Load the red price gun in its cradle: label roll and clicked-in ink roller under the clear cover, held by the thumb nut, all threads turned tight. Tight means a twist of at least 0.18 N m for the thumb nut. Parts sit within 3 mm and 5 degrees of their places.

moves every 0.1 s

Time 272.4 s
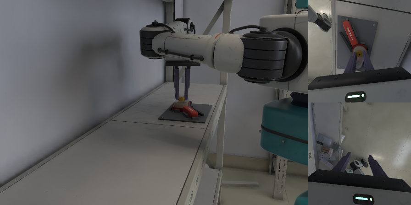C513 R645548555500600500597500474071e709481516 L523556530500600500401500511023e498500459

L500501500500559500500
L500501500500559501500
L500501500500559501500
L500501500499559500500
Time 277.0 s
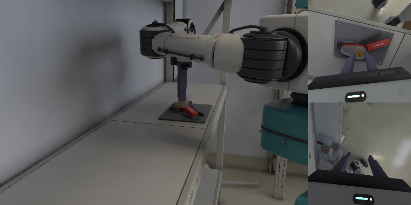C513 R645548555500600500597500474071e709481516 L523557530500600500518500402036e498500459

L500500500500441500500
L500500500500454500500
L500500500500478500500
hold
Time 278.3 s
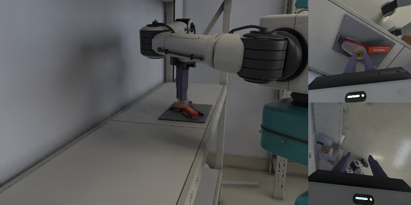C513 R645548555500600500597500474071e709481516 L523557530500600500523500403024e498499459

L500500500499559500500
L501500500500559500500
L501500500500559500500
L500500500500559500500
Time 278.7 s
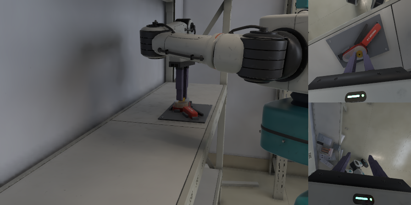C513 R645548555500600500597500474071e709481516 L523557530500600500438500421024e498500460

L500500500500559500500
L500500500500559500500
L500500500500559500500
L500500500500559500500
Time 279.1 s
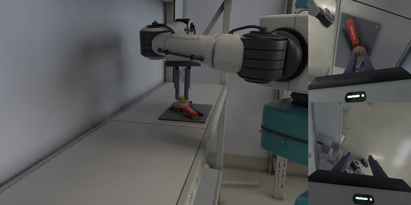C513 R645548555500600500597500474071e709481516 L523557530500600500400500499024e498500460

L500500500500559500500
L500500500500559500500
L500500500500559501500
L500500500500560501500
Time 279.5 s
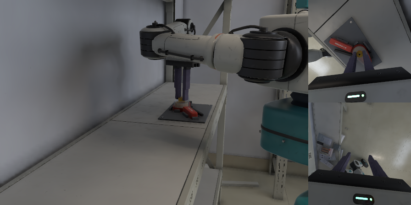C513 R645548555500600500597500474071e709481516 L523557530500600500437500577024e498500460

L500501500500560500500
L500500500500559500500
L500500500500559500500
L500501500500559500500
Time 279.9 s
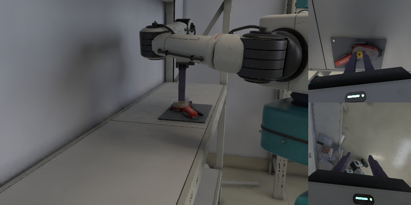C513 R645548555500600500597500474071e709481516 L523557530500600500522500598024e498500459

L500501500500559500500
L500501500499559500500
L500501500499559500500
L500501500500559501500
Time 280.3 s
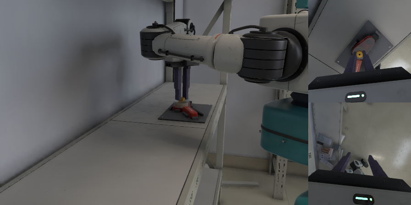C513 R645548555500600500597500474071e709481516 L523557530500600500590500544024e498500460

L500501500500555501500
L500501500500534500500
L500501500500512500500
hold
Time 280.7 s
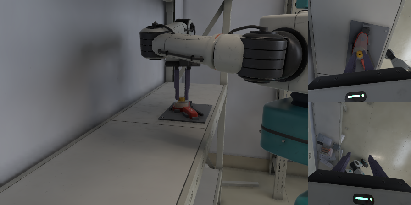C513 R645548555500600500597500474071e709481516 L523557530500600500600500504024e498501460

hold
L500500500500500500512
hold
hold
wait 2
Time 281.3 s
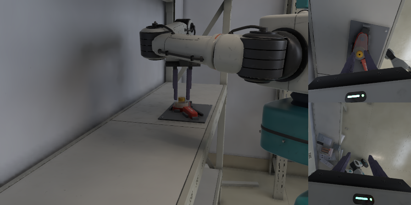C513 R645548555500600500597500474071e709481516 L523557530500600500600500504036e498501460

hold
L500500500500496500500
L500500500500475500500
L500500500500453500500
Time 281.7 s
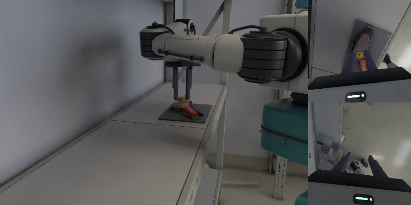C513 R645548555500600500597500474071e709481516 L523557530500600500596500529036e498501460

L500500500500443500500
L500500500500441500500
L500500500500441500500
L500500500500441500500
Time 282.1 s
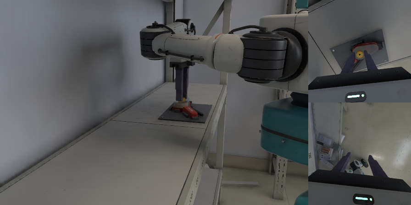C513 R645548555500600500597500474071e709481516 L523557530500600500537500593036e498500460

L500500500500441500500
L500500500501441500500
L500500500501441500500
L500500500500441500500
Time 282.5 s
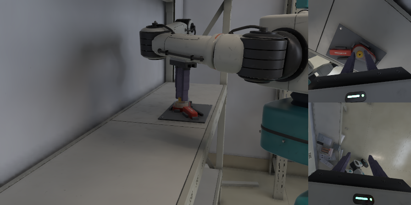C513 R645548555500600500597500474071e709481516 L523557530499600500451500587036e498500460

L500500500500441500500
L500500500500441500500
L500499500501441500500
L500499500501441500500
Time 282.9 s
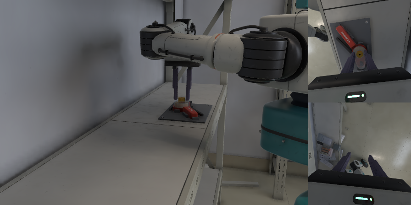C513 R645548555500600500597500474071e709481516 L523557530499600500401499516036e498500460

L500500500500441500500
L500500500500441500500
L500500500500441500500
L500500500501441500500
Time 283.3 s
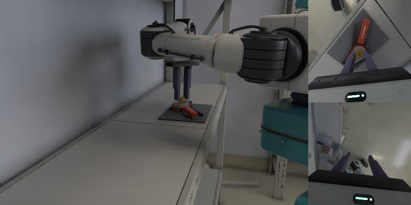C513 R645548555500600500597500474071e709481516 L523557530500600500426500433036e498500460

L500500500501441500500
L500500500500441500500
L500500500500441500500
L500500500500441500500
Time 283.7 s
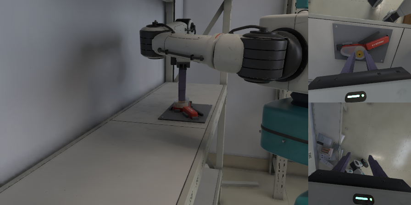C513 R645548555500600500597500474071e709481516 L523557530499600500507500400036e498500459

L500500500500441500500
L500500500500445500500
L500500500500466500500
L500500500500488500500
